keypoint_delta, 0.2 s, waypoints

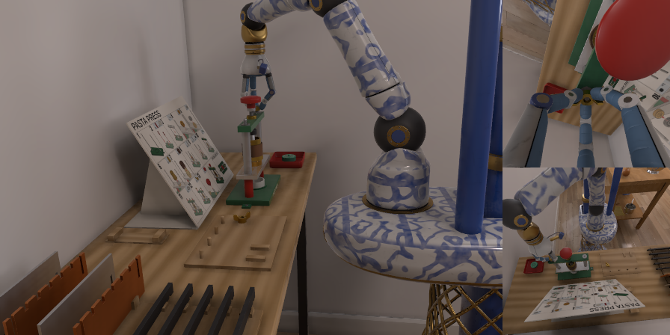R 5 236 1421, -1 100 1, -96 -1 29, 13, tips 0 -13 145, 13 8 146, -14 7 146. Base. Camera 1273, -1 29 96, 100 5 0

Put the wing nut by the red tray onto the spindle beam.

R499500501487500501515501499t500516491i475489484m526487483
